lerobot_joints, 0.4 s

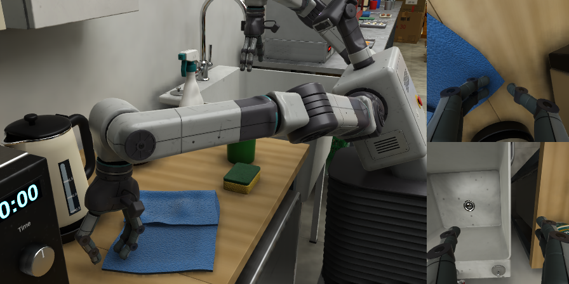R joints 156 15 -82 94 129 -103 -3, 544 42 191, 0 0 -100, 0 100 0, 126, tips 0 -75 146, 12 74 147, -12 74 147. L joints 6 114 -11 30 -50 84 8, 508 892 32, 8 14 -99, 43 89 16, 30, tips 0 24 145, 12 -22 147, -12 -22 147. Torso joints 25. Camera 96 1353 501, 38 -83 -40, -91 -41 0
{"right_j1.pos": 156.2, "right_j2.pos": 14.6, "right_j3.pos": -81.9, "right_j4.pos": 94.1, "right_j5.pos": 128.7, "right_j6.pos": -102.7, "right_j7.pos": -3.3, "right_grip.pos": 100, "right_thumb_x.pos": 0.0, "right_thumb_y.pos": -74.9, "right_thumb_z.pos": 145.6, "right_index_x.pos": 11.5, "right_index_y.pos": 73.6, "right_index_z.pos": 146.7, "right_middle_x.pos": -11.5, "right_middle_y.pos": 73.6, "right_middle_z.pos": 146.7, "left_j1.pos": 6.2, "left_j2.pos": 113.9, "left_j3.pos": -11.0, "left_j4.pos": 30.3, "left_j5.pos": -50.2, "left_j6.pos": 83.6, "left_j7.pos": 8.0, "left_grip.pos": 23, "left_thumb_x.pos": 0.0, "left_thumb_y.pos": 24.4, "left_thumb_z.pos": 145.4, "left_index_x.pos": 11.5, "left_index_y.pos": -22.1, "left_index_z.pos": 146.8, "left_middle_x.pos": -11.5, "left_middle_y.pos": -22.5, "left_middle_z.pos": 146.6, "t1.pos": 25.3}

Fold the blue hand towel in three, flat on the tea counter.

{"right_j1.pos": 156.2, "right_j2.pos": 14.6, "right_j3.pos": -82.0, "right_j4.pos": 94.0, "right_j5.pos": 128.7, "right_j6.pos": -102.7, "right_j7.pos": -3.3, "right_grip.pos": 100, "right_thumb_x.pos": 0.0, "right_thumb_y.pos": -74.9, "right_thumb_z.pos": 145.6, "right_index_x.pos": 11.5, "right_index_y.pos": 73.6, "right_index_z.pos": 146.8, "right_middle_x.pos": -11.5, "right_middle_y.pos": 73.6, "right_middle_z.pos": 146.8, "left_j1.pos": 8.3, "left_j2.pos": 115.0, "left_j3.pos": -11.6, "left_j4.pos": 30.1, "left_j5.pos": -51.3, "left_j6.pos": 81.8, "left_j7.pos": 8.4, "left_grip.pos": 32, "left_thumb_x.pos": 0.0, "left_thumb_y.pos": 30.2, "left_thumb_z.pos": 144.9, "left_index_x.pos": 11.5, "left_index_y.pos": -28.2, "left_index_z.pos": 146.4, "left_middle_x.pos": -11.5, "left_middle_y.pos": -27.9, "left_middle_z.pos": 146.2, "t1.pos": 25.3}
